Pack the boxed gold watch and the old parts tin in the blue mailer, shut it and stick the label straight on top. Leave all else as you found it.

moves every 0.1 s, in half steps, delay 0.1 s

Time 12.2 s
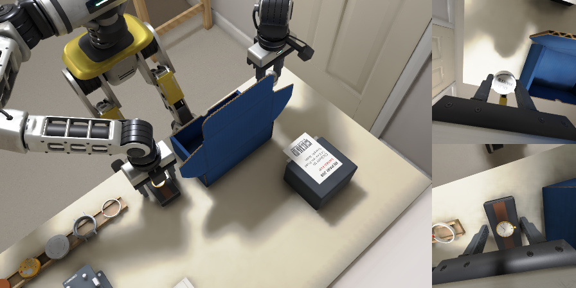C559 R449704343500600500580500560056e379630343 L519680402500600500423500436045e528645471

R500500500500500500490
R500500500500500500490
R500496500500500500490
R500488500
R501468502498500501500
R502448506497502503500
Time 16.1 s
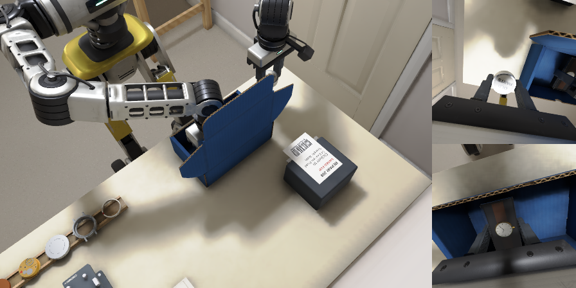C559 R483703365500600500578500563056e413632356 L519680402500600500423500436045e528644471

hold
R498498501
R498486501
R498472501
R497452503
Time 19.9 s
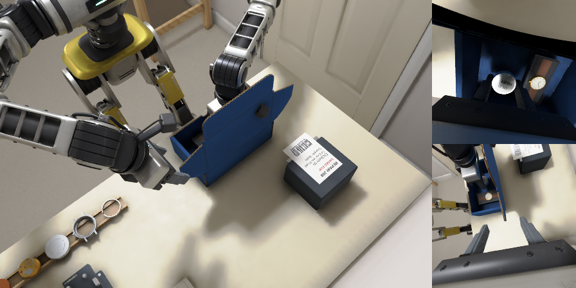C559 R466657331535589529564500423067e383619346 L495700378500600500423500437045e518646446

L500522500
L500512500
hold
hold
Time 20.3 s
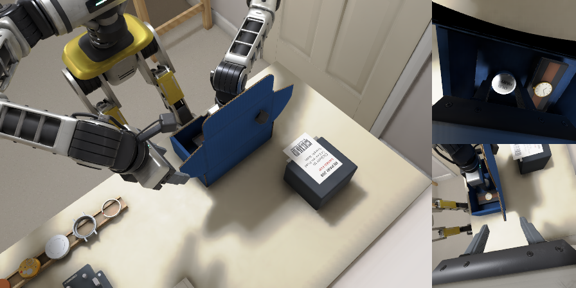C559 R466657331535589529564500423067e383619346 L495704378500600500423500436045e518649447

hold
R500500500500500500468 L500500500500500500515
hold
hold
hold
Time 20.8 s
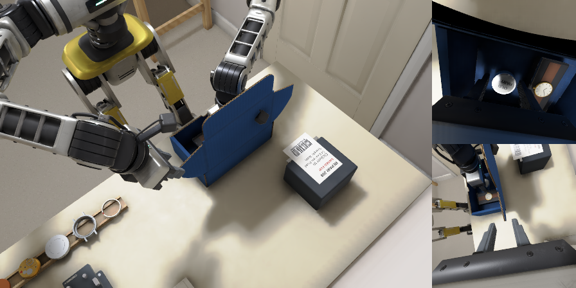C559 R466657331535589529564500423035e383619346 L495704378500600500423500436060e518649447

L500492500
L498480501
L497460503
L498438504
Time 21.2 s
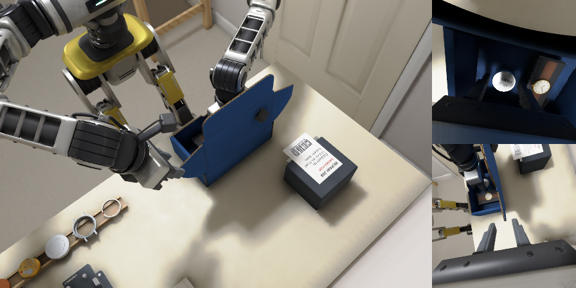C559 R466657331535589529564500423035e383619346 L495701378500600500423500436060e518648447

L502420509498492501500
L510412518498482504500
L523406528496470508500
L534406534495456512500
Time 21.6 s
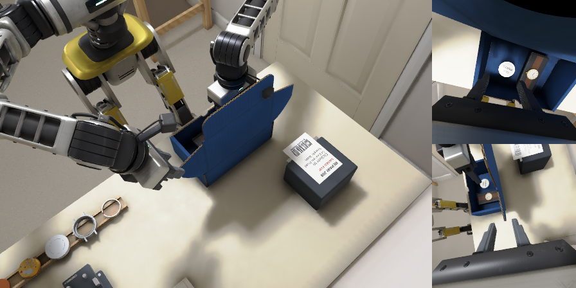C559 R466657331535589529564500423035e383619346 L496683381498600498429498429060e520641449

L544412536494444515500
L550420534495440519500
L553428526497438524500
L554440517498438525500
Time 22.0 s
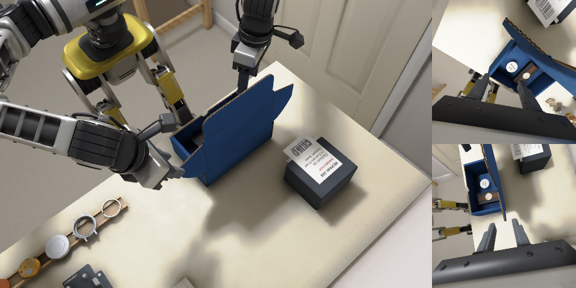C559 R466657331535589529564500423035e383619346 L505666388489599492460488409060e525634460

L555452509501438526500
L555464503502438527500
L556476495502440527500
L557490486503440526500
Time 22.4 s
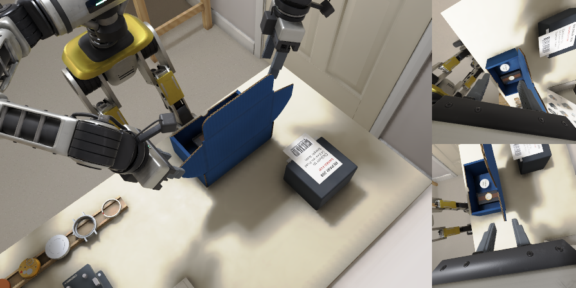C559 R466657331535589529564500423035e383619346 L518654390474595482515486402060e527632466

R501500502 L551502480507442523500
R501502502 L546514477507446523500
R503508503 L533524477505458519500
R508520506 L515534480505472512500
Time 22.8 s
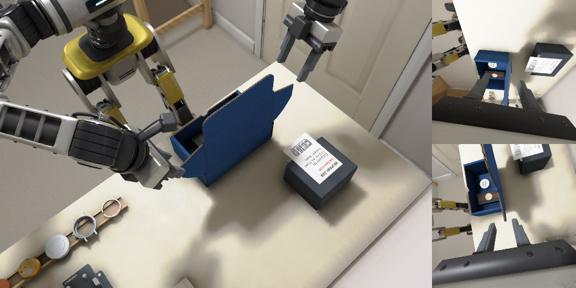C559 R467658331535589529564500423035e383619346 L529655386466590473556496417060e526633465

R512530508 L497542481502484506500
R515538511 L489546483
R515534511 L487540488
R511526509 L489528491
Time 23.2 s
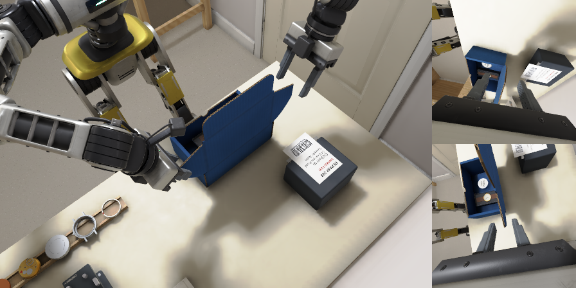C559 R469665334534589529564500423035e384621345 L529665382465589471564501423060e526637463

R507516505 L493514495
L496506498
hold
hold
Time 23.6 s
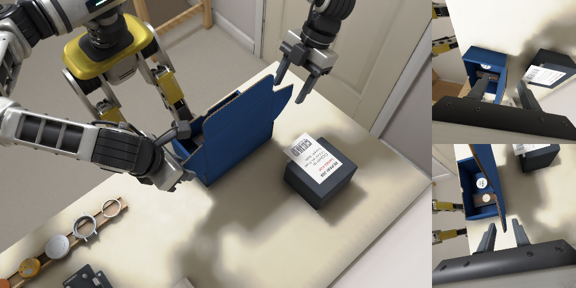C559 R471667334535589529564500423035e384623345 L527667381465589471564500423060e527639463

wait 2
Re497516497
R501500502e498532494
Re502538493
Re503538495
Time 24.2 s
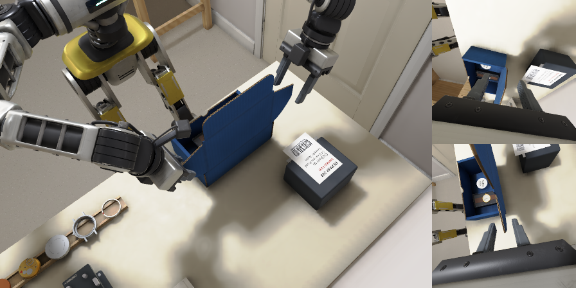C559 R471667335535589529564500423035e385626344 L527667381465589471564500423060e527639464

R499500498e500534497
Re506536498
Re507538499
Re508536501
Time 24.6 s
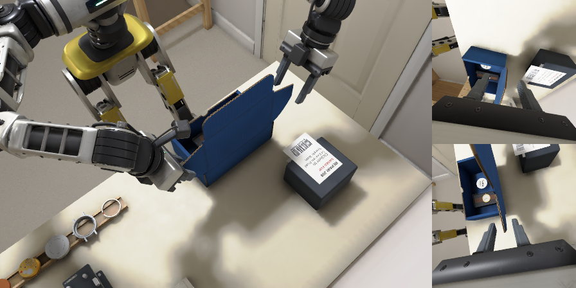C559 R471667334535589529564500423035e385634343 L527668381465589471564500423060e527639464

hold
hold
hold
hold
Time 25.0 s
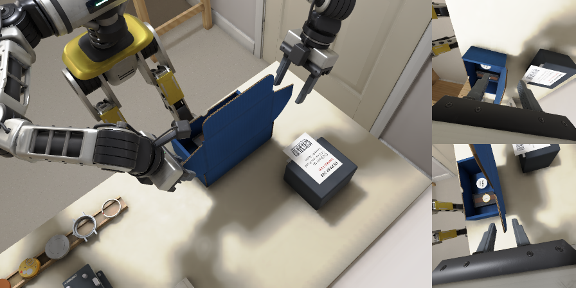C559 R471667334535589529564500423035e387639343 L527667381465589471564500423060e527639463

R500500500500500500465 L500500500500500500460
L500500500500500500460
L500500500500500500460
L500500500500500500480
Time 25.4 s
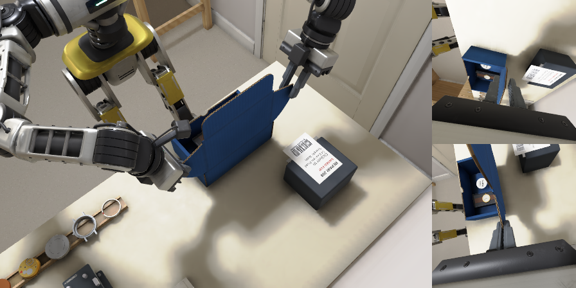C559 R471667334535589529564500423003e387639343 L527667381465589471564500423006e527639463

hold
hold
R500500500500502500500 L500500500500498500500
R498500501500508500500 L497500500500492500500
R497500503500518500500 L496500501500484500500
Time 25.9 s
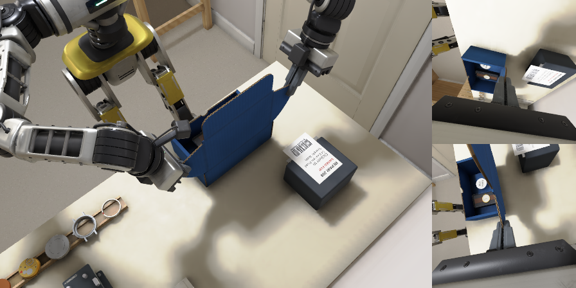C559 R471667334535589529563500423002e387639343 L527667381465589471564500423002e527639464

R497498505500530500500 L493500501500472500500
R495498507500538500500 L490498501500462500500
R496498508500542500500 L487498500500456500500
R495500509500544500500 L484500500500454500500
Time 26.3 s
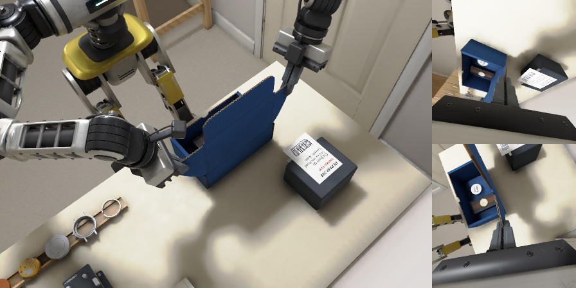C559 R469667336541589519542500409002e381639342 L526667382473589463581500441002e528640469

R496500511500546500500 L483500499500456500500
R498498510500546500500 L482498497500456500500
R501498510500546500500 L481498495500454500500e502488512
R503500510500546500500 L482500494500454500500e501484507
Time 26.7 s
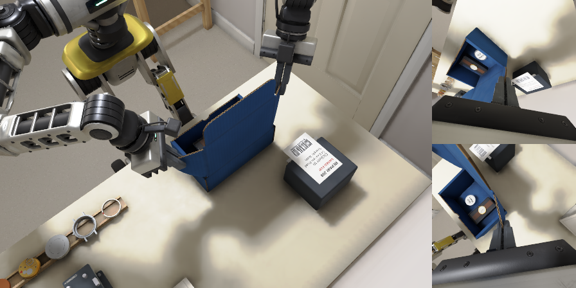C559 R469667338545589504509500400002e375638341 L522667381488589456596500472002e529639474

R503500510500544500500 L481500493501456502500
R505500512500544500500 L482500491501456502500
R506498510500544500500 L481500490500456500500
R509498511500544500500 L481500490500456500500
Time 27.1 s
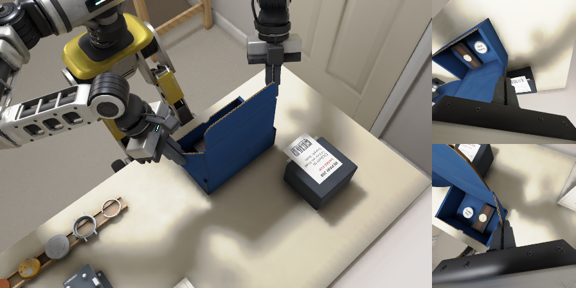C559 R469667340544589489475500403002e375636341 L518667380503589455600500506002e529637474

R511500509500546500500 L481500487500456500500
R512500511500546500500 L483500486500454500500
R512500511500544500500 L481500487500456500500
R513498512500542500500 L483500489500458500500
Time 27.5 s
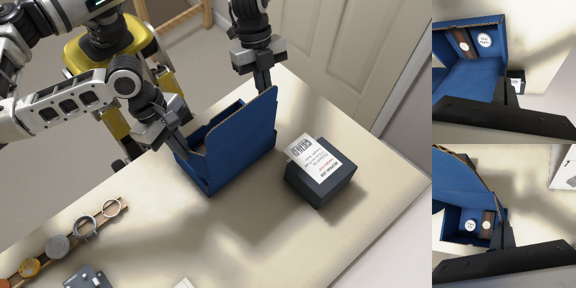C559 R471667342537589474443500418002e381634342 L514667377519589458592500540002e528634468

R512500514499538498500 L484500490497462500500
R509502514496532495500 L485502494495468497500
R500506513489520491500 L486506502489480493500
R493510514483508486500 L488512507484490487500
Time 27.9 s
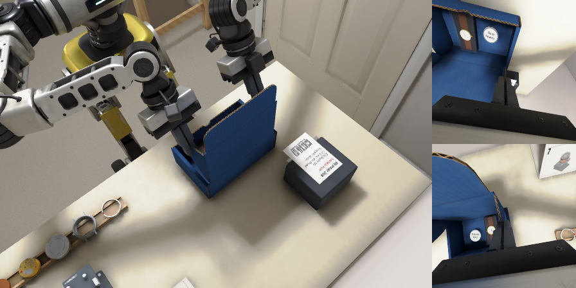C559 R474668345531587463423500436002e388632344 L511668376531587462577500563002e525632461

R489516515477502482500 L488516513479498481500
R489520515475500479500 L487520516475500479500
R489522515474500478500 L487522516474500478500e508518522
R488524513474500478500 L489524515474500478500e504520515
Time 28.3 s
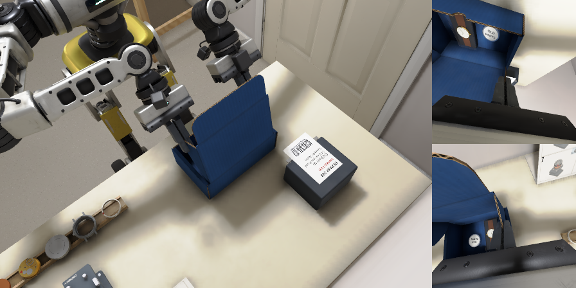C559 R471671348542574448422500438002e385634343 L508671379544574449576500565002e527635464

R488524513472500479500 L490524513474500478500e503526510
R490522513475500479500e500512500 L491524511475500479500e502526506
R494518508481500484500e503518500 L494518508483500486500
R498510504488500492500 L495510504489500491500
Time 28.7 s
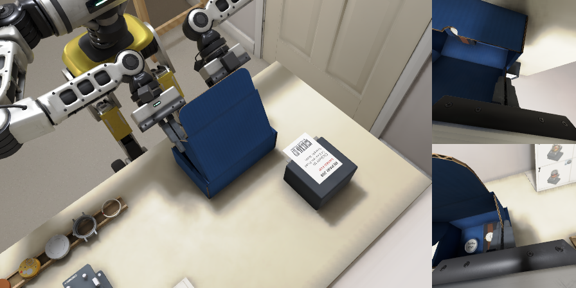C559 R469676351553554435422501437002e383639342 L506676381554554436576501565002e528640467

R498506501495500497500 L497506503
R498504501499500498500 L498504501499500498500
hold
R500500500
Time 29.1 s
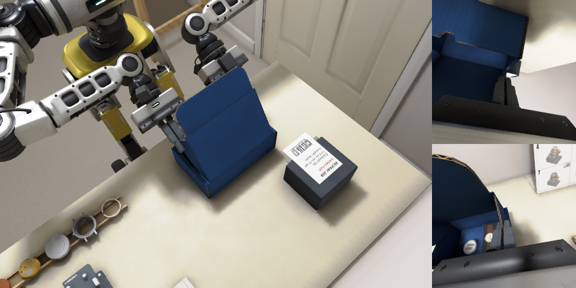C559 R469677351555550433422501437002e383641342 L506677382556550434576501565002e528642467

hold
hold
R500500500500500500511
hold
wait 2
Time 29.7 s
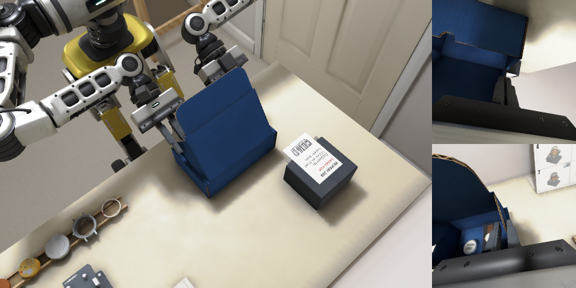C559 R468677351555550433422501437013e383641342 L506677382556550434576501565002e528642467

R500498500
R497492505
R491482511
R485470513500494503500
R482460510501484504500
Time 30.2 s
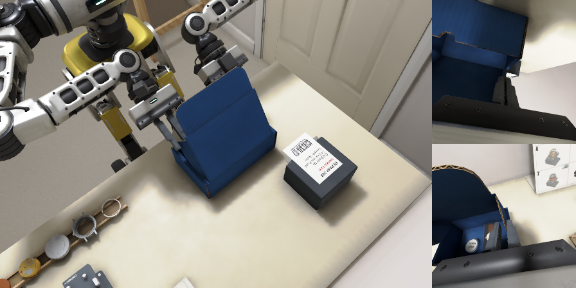C559 R467674353555551433423501437013e383640342 L506677382556550434576501565002e528642467

R482452497505470509500
R481450487509458514500
R482448481510452515500
R482448479509448514500
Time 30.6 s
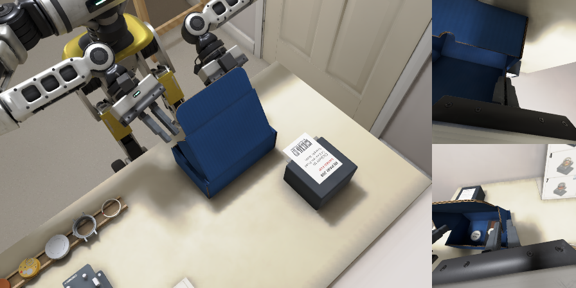C559 R463664352565558451441499419013e368634341 L506677382556550434576501565002e528642467

R488450479507446515500
R493454482506444513500
R505460488505444509500
R516466491502444506500
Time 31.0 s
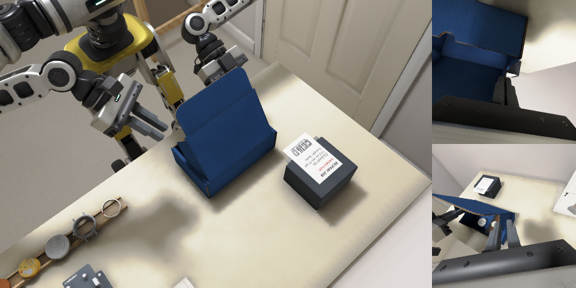C559 R461653348573567483477499403013e352630344 L506677382556551434576501565002e528642467

R526472497501444507500
R531476503500446506500e548496491
R543482516498454504500e559492492
R554486533500466503500e573492494
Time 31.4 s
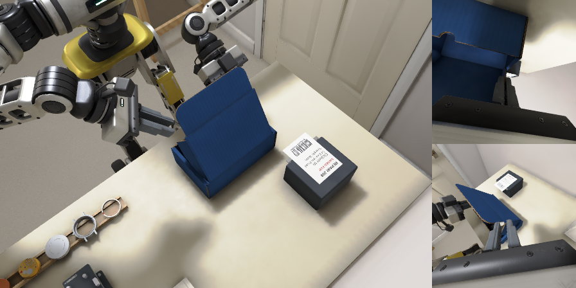C559 R467647347571570513517500402013e357630343 L506677382556550434576501565002e528642467

R572492554500480503500e580486498
R582498570498492501500
R583502577
R572504573
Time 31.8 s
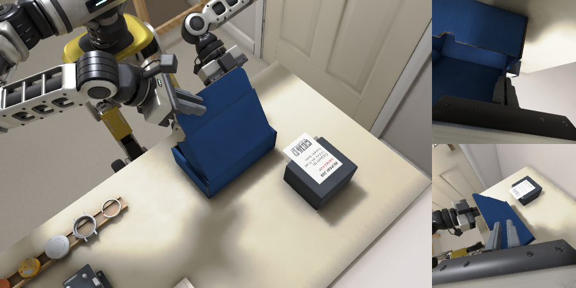C559 R483646360567571522531500405013e375627343 L506677382556550434576501565002e528642467

R543510560
R517516548
R494526539
R483534533
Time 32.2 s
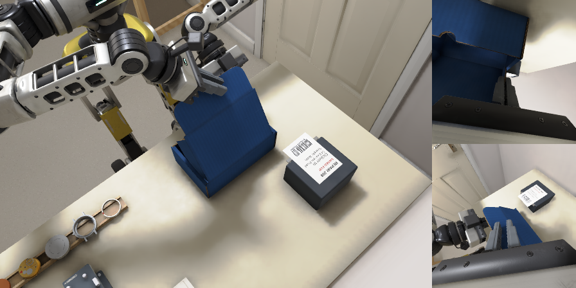C559 R491648372568571521530500405013e385625345 L506677382556550434576502565002e528642467

R479542525 L500500500502500499500
R483548520
R488550513501498502500
R492548506e495514497
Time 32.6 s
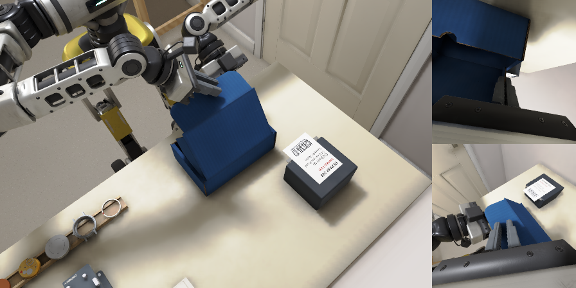C559 R488656377568570521530499405013e382627344 L506677382555550433576502565002e528643468

R496540501 L500498497
R497530500
R497522500
hold
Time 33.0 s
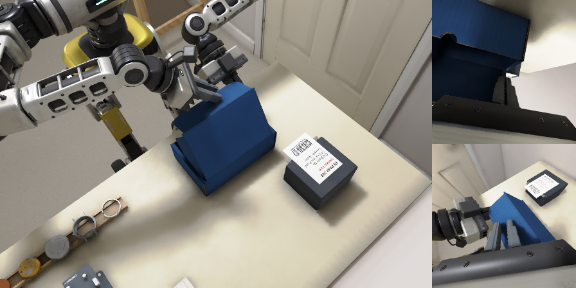C559 R487661377569570521530499405014e381629343 L506678382555550433576502565002e528643467

R496514501
hold
R496512501501500504486 L502498499502500499511
R497510500
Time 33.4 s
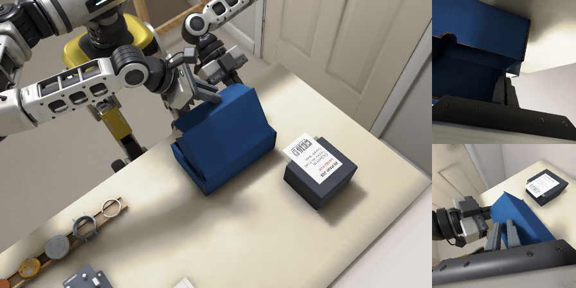C559 R487662377569570521530499405014e381630343 L506677382556550433576501565004e528643467

R498504501 L497496500
R499498498 L492492506
R500494497 L486488514501500502500
R500494497 L487484522501504507500
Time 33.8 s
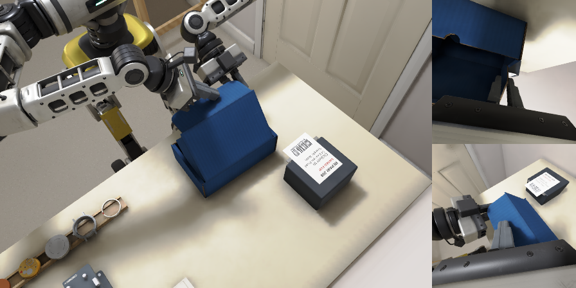C559 R487662377568571521530500405000e382629343 L505677383556550434576501565014e528642467

R500496497 L492484525502508512500
R500498497 L505488522504514520500
L517496517506520532500
L527500514507524539500
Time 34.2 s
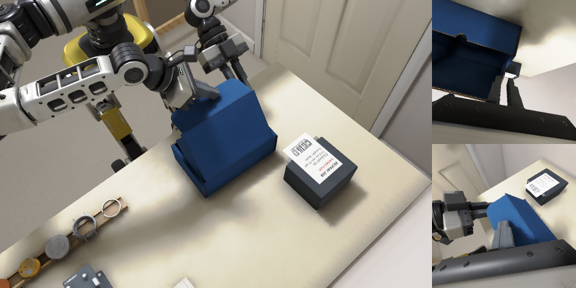C559 R487660377567571521530500405000e382629343 L504673387547556431580507560013e529640476

L532500510505526543500
L532498507506528545500
L533494501506528545500
L535492486503528544500
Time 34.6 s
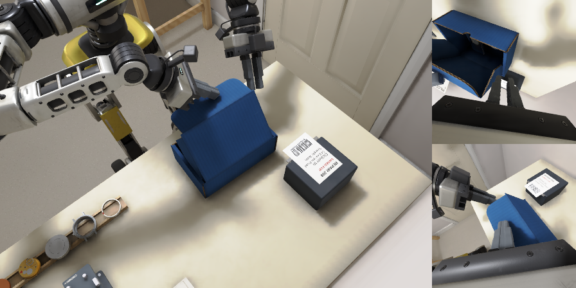C559 R487660377567571521530500405000e382629343 L510673390513569429584530545013e530639496

L535492470505528543500
L534490453506528545500
L532488445506526545500
L530488443506524542500
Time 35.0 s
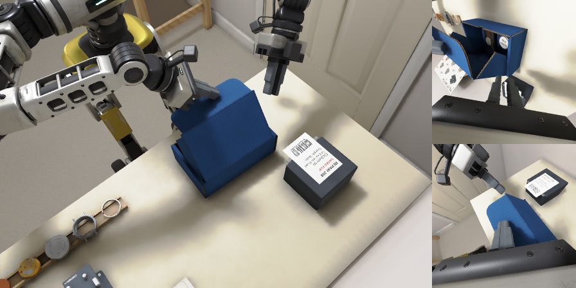C559 R487660377567571521530500405000e382629343 L518671384475570433577556530013e530641493

L525488445505522537500
L508490444504518533500
L488492439503514526500
L465496440502508514500
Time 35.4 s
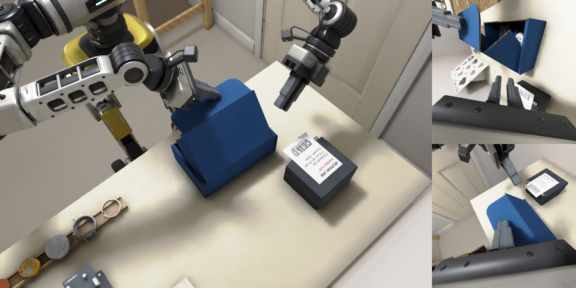C559 R487660377567571521530500405000e382629343 L522668370443559443560577520013e528644471

L447498443501504507500
L450500456
L464500470
L481500484
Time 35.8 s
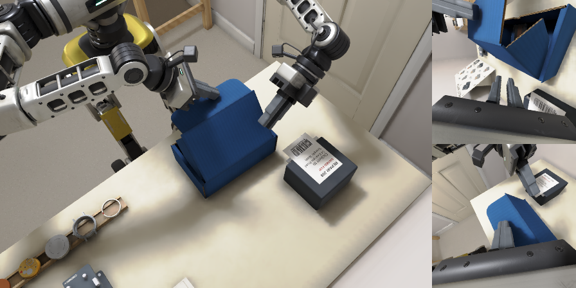C559 R487660377567571521530500405000e382629343 L513668360438556446557580518013e524645458

hold
hold
hold
L496506501497500497500
